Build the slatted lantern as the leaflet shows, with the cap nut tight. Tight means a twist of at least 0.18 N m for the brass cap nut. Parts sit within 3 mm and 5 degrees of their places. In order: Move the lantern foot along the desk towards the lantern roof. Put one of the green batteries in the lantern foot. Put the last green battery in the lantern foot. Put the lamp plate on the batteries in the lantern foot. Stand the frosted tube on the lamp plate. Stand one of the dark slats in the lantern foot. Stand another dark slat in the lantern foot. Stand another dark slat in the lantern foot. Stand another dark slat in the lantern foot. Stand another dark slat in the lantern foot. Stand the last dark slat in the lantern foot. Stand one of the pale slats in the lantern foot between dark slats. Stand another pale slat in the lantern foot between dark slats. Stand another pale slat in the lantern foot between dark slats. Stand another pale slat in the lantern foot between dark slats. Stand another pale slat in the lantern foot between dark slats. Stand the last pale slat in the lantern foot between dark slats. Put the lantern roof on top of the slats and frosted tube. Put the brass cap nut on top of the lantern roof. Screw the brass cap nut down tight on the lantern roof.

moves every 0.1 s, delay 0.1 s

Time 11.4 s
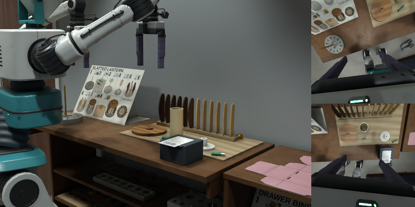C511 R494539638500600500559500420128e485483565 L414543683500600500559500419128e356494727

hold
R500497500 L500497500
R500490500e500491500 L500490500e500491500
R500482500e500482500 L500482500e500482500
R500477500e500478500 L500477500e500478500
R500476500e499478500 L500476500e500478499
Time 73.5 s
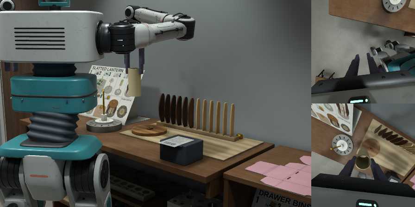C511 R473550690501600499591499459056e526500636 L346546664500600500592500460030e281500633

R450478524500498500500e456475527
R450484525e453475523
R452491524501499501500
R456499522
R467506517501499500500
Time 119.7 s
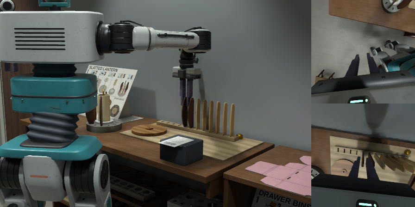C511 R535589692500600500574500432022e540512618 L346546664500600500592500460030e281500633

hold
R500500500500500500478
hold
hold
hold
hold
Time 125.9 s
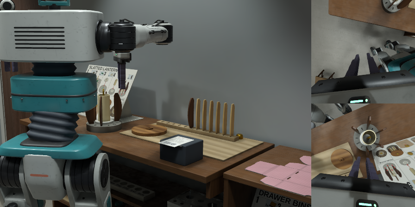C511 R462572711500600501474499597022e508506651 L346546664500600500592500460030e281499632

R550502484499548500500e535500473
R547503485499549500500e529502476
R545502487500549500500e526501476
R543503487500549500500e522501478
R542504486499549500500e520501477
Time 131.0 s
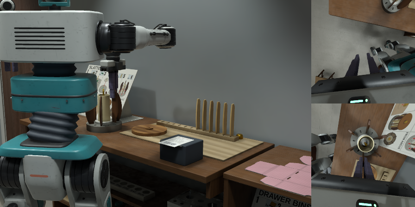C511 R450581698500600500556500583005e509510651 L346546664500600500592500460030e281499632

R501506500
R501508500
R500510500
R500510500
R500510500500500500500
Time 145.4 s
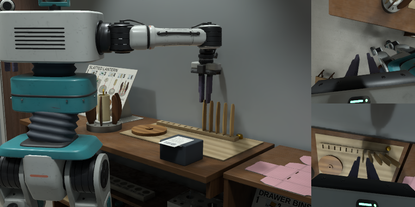C511 R554583674500600500574500432023e546508599 L346546664500600500592500460030e281499632

R500515500
hold
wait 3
R500500500500500500477
hold
hold
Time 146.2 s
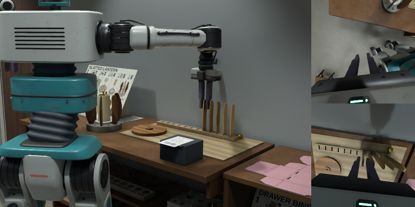C511 R554589674500600500574500432023e546510600 L346546664500600500592500460030e281499632

hold
hold
hold
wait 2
R499487500
R497475501500499500500
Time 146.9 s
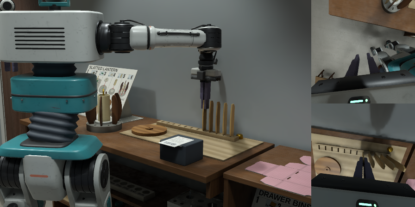C511 R554588674500600500574500432005e546510600 L346546664500600500592500460030e281499632

R488470505500495500500
R477471509499490500500
R464471514499481500500
R453470517500473500500e494489520
R448471519500467500500e492486523
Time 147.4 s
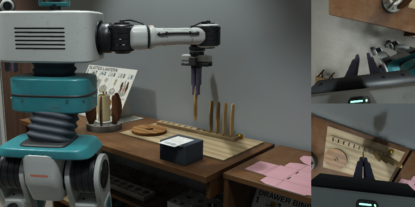C511 R541572679500600500587500450005e546507603 L346546664500600500592500460030e281499632

R446473520500463501500
R446474520499460501500
R446474520500457500500
R446475521500454500500
R446475520500452501500e477485534
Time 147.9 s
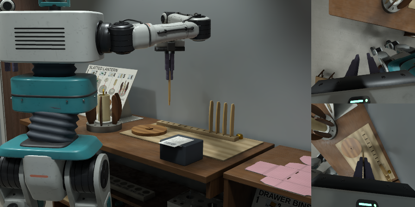C511 R512557690501600500597499524005e539501618 L346546664500600500592500460030e281499632

R447475520500452501500
R449476520500452500500
R450477519500451500500
R450477519501451501500
R451477518501451501500e463487527
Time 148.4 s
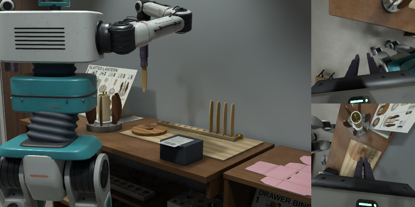C511 R483543701500600499539501592005e524494638 L346546664500600500592500460030e281499632

R451478518501451500500e459485525
R450479519501451500500e455488524
R449481520501451500500e450489522
R450485520501453500500e447490518
R452489518501457500500e447493514
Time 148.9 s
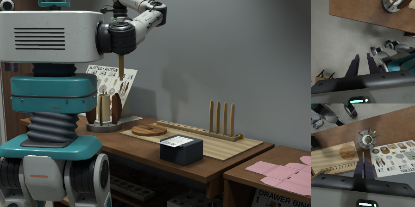C511 R455532712500600499449501586005e499487652 L346546664500600500592500460030e281499632

R460495515501465500500e454496509
R468503512501472501500
R476515510501474501500
R481526509501474500500
R485538507500470500500
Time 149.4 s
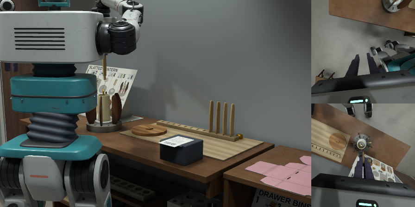C511 R437534718500600500409500540005e476487657 L346546664500600500592500460030e281499632

R488548505500466500500
R491557504500465501500e505527505
R494560503501465501500
R496559501501469501500
R497555501500474500500
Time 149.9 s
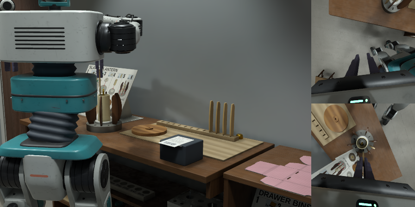C511 R431563721500600500403500478005e475500660 L346546664500600500592500460030e281499632

R498544501500483500500
R499531500500491500500
R501515500
R500504500
hold
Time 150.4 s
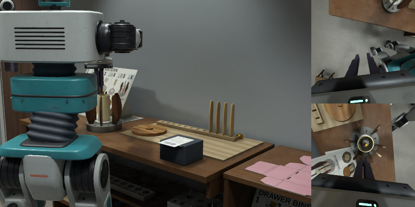C511 R431581721500600499410500457005e474512660 L346546664500600500592500460030e281499632

hold
R500501500
R500503500500499500500
R500506500
R500508500
R500509500
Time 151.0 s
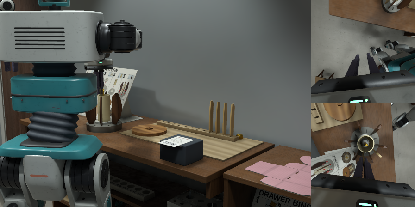C511 R431583721500600499410500456005e474513660 L346546664500600500592500460030e281499632

R500510500
R500514500
R500518501
hold
R501518500
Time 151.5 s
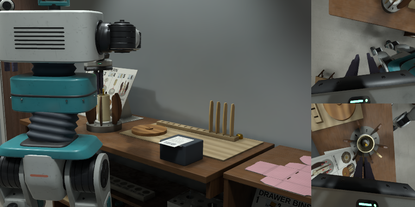C511 R430585721500600500410500456005e473513660 L346546664500600500592500460030e281499632

R501504500
hold
R500501500501500500510
R501501500500500500507
hold
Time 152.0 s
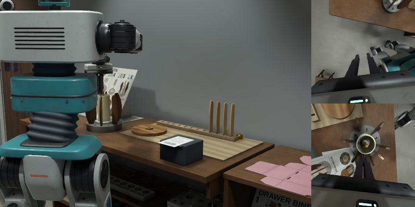C511 R430588721500600500410500456005e475516660 L346546664500600500592500460030e281499632

hold
hold
hold
R499488500500500500506e499490502
R499475500
R501469500
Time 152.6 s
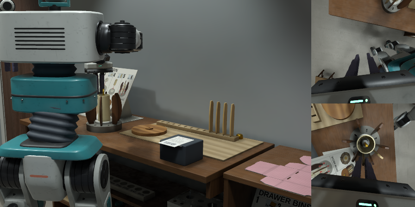C511 R430584721500600500410500456012e475514660 L346546664500600500592500460030e281499632

R503471499500501500511
R513477495500505500500
R525483490499512500500
R540490484499524500500
R552494480500536500500e558496485
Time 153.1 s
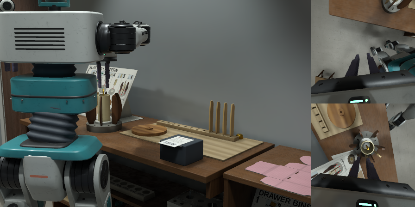C511 R438572718500600500405500469024e483507660 L346546664500600500592500460030e281499632

R556498478500544500500e558497480
R554501478499548500500e551497477
R550503479498550500500
R548502481499551500500
R546503481499551500500
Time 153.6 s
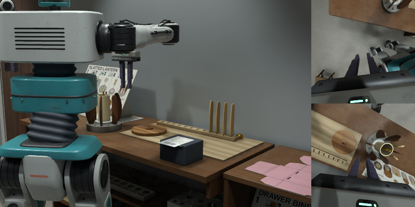C511 R467571706500600500415500553024e512506648 L346546664500600500592500460030e281499632

R544502482499550500500
R542502483499550500500e527500475
R541502484499550500500e524497475
R541502484499550500500
R540502483499550499500
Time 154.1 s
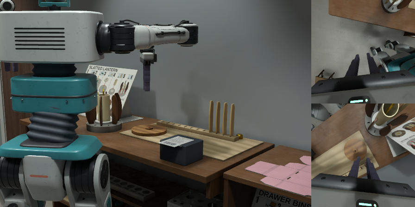C511 R491572697499600500495500600024e529507634 L346546664500600500592500460030e281499632

R541502483499550499500
R541502483500550500500
R541502484500550500500e516500472
R542502483499550500500e513497474
R544502483499550500500
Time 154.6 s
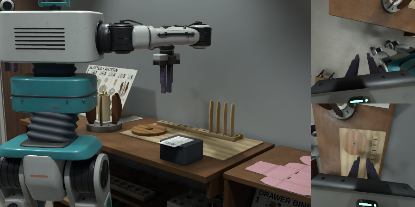C511 R514573687500600500579500562024e540508618 L346546664500600500592500460030e281499632

R546502482500550499500
R548502480500550499500
R551502479500549500500
R554503479500547500500
R554505478499543500500
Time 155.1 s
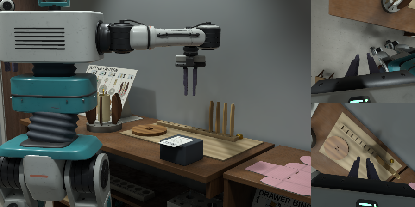C511 R540574676500600501596500472024e546509602 L346546664500600500592500460030e281499632

R547507481499533500500
R537508485500522500500
R522515491500511499500
R510521497
R503526499e501501501
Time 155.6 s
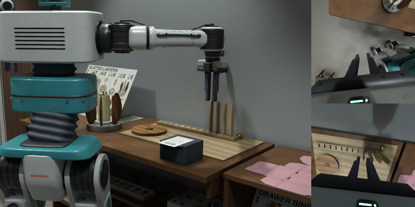C511 R560580668500600500573500432024e547510594 L346546664500600500592500460030e281499632

R500525500
R500515501
hold
hold
hold
R500500500500500500476
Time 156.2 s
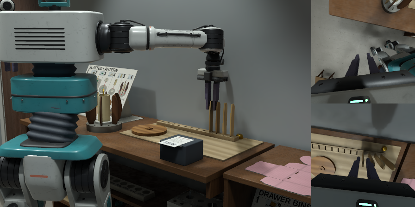C511 R561589668500600500574500432024e547511595 L346546664500600500592500460030e281499632

hold
hold
hold
hold
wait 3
R499488500
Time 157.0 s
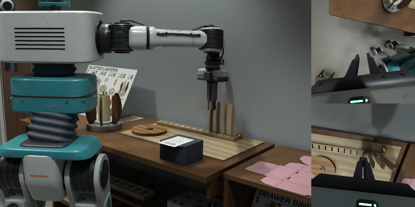C511 R561589668500600500574500432005e547511595 L346546664500600500592500460030e281499632

R497476500
R488475500
R475480501
R459486502500499500500
R446489503
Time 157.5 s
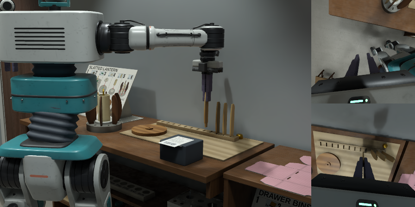C511 R553578668501600500574500432005e547509593 L346546664500600500592500460030e281499632

R440493503500498501500
R438495503
R438497503499498501500e496497519 Le500500500
R438498503499498501500e495497524
R437497503500498501500e492496527
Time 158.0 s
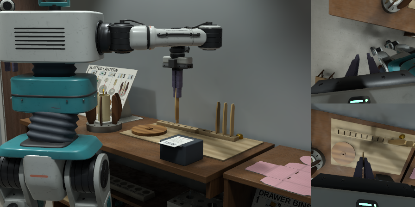C511 R520575670501600500576499435005e546509599 L346546664500600500592500460030e281499633

R437497502500498501500
R438497503500498501500
R438498503500498501500
R439498503500498501500
R439497503500498501500e475496541
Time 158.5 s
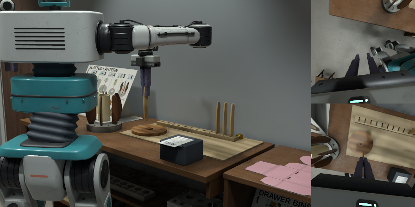C511 R485574672501600500578499438005e540508617 L346546664500600500592500460030e281499633

R438497503500498501500
R438497502500498501500
R438497502500498501500
R438497503500498501500
R439498505500498501500e452496534
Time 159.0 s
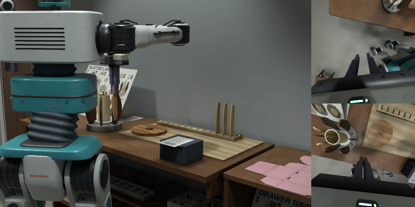C511 R451572673501600499581499441005e522506641 L346546664500600500592500460030e281499633

R442499506501498501500e453495528
R450500509
R459502514501499501500
R474504518
R489507522
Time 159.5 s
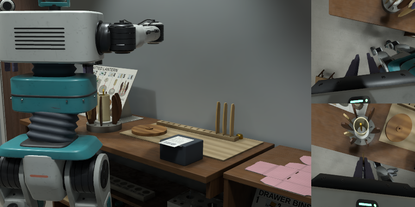C511 R423572679500600499582499443005e497505656 L346546664500600500592500460030e281499633

R506511527501499500500
R516514530
R517516526
R513516518
R507510509500499500500
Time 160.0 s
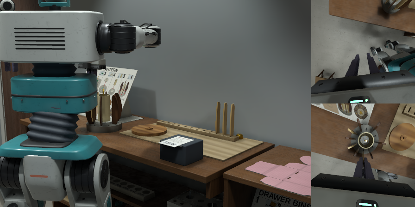C511 R428579692500600500583500444005e494509657 L346546664500600500592500460030e281499632

R502503503
hold
hold
R500501500
R499503500
R499506500
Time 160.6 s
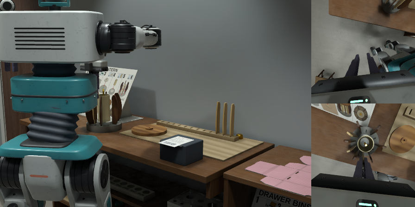C511 R429581694500600500583500444005e494511657 L346546664500600500592500460030e281499632

R500508500
R500509500
R500510500
R500510500e500500500
R500509500e500500500
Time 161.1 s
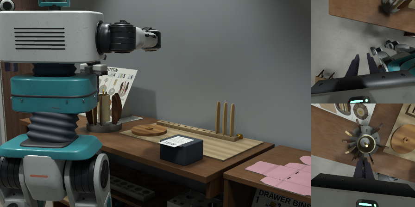C511 R429586694500600500583500444005e494513657 L346546664500600500592500460030e281499632

R500504500
R500501500
hold
hold
R500500500500500500510
R500500500500500500507
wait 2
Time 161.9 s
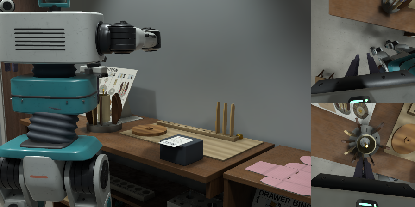C511 R429588694500600500583500444005e494513657 L346546664500600500592500460030e281500633

hold
hold
hold
hold
R500488500500500500506
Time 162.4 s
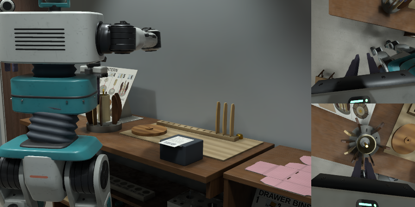C511 R429588694500600500583500444012e494513657 L346546664500600500592500460030e281500633

R500475500
R501470500
R503472499
R513477497500501500500
R526483495500501500505
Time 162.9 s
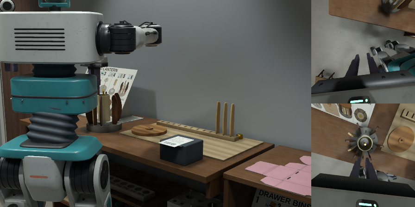C511 R430575694500600500583500444018e495508657 L346546664500600500592500460030e281500633

R541490491
R554495488500501500500e546496477
R560498486500502500500e550497470
R562501486499502500500e546500467
R563503486499502500500e542502464
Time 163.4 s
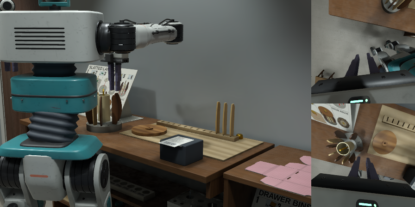C511 R456571688499600501582501442023e516505646 L346546664500600500592500460030e281499632

R563502486499502499500
R562502486499502499500
R562503486499502499500
R562503486500503499500
R562503486500503500500e522499457
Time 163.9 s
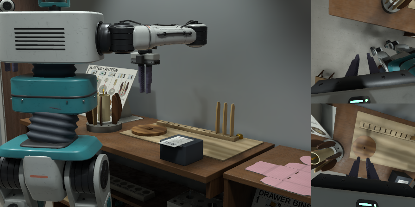C511 R491572680500600500579500439023e537507623 L346546664500600500592500460030e281500632

R562503486499502500500
R562502486499502499500
R562502486500502499500
R562503486500502499500
R563503486500502499500
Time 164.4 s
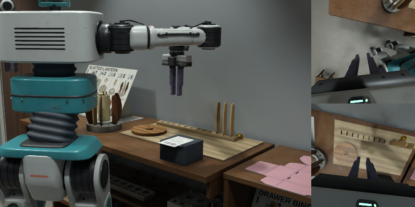C511 R525574672499600500577501436023e546508601 L346546664500600500592500460030e281500632

R562503486500502499500
R561504486500502499500
R559505487500502499500
R550506489
R538508492500501499500
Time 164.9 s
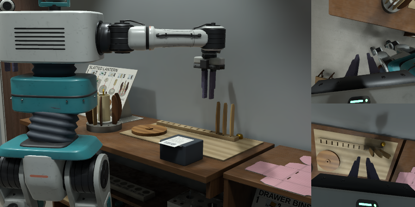C511 R559576664499600500574501433023e548509590 L346546664500600500592500460030e281500632

R522514496
R509521499
R503526500
R501525500e501501503
R500516500500500500500
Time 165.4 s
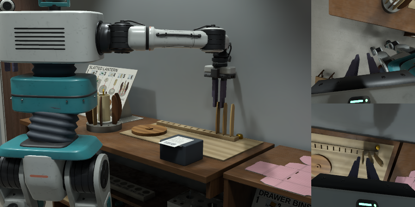C511 R567586662500600500574500432023e548511590 L346546664500600500592500460030e281499632

hold
hold
hold
R500500500500500500477
hold
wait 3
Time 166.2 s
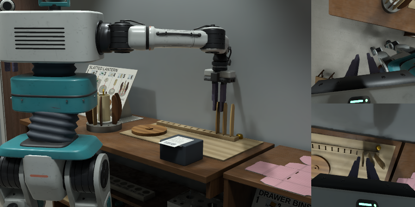C511 R567589662500600500574500432023e548511590 L346546664500600500592500460030e281499632

hold
hold
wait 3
R500487500
R498474501
R489469505500497500500
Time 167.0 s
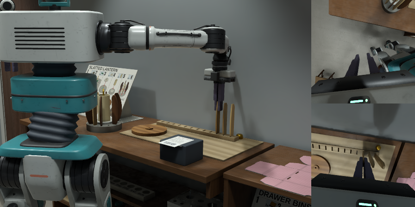C511 R567587662500600500574500433005e548510590 L346546664500600500592500460030e281499632

R478470510500492500500
R465473517500485500500
R454476522499479500500
R448477525499474500500e495493524
R446478525500470501500e494491528
